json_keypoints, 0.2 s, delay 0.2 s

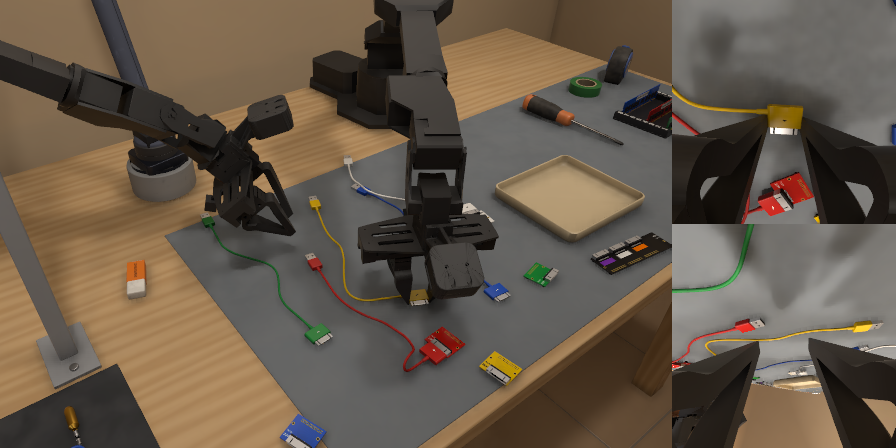R 264 39 52, 37 53 -76, -81 58 0, 39. L 455 85 12, 0 0 -100, 58 81 0, 25. Camera 740 -326 498, -58 55 -61, 69 72 -1
{"right": {"points": [219.3, -24.3, 143.6, 288.3, 22.4, 52.3, 240.3, 56.5, 52.4]}, "left": {"points": [454.8, 84.6, 132.1, 467.8, 102.9, 12.1, 441.8, 66.4, 12.1]}}

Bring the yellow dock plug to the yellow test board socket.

{"right": {"points": [219.4, -24.4, 143.3, 288.3, 22.4, 52.1, 240.4, 56.5, 52.2]}, "left": {"points": [447.0, 88.2, 161.8, 457.4, 105.3, 41.8, 436.8, 71.0, 41.8]}}
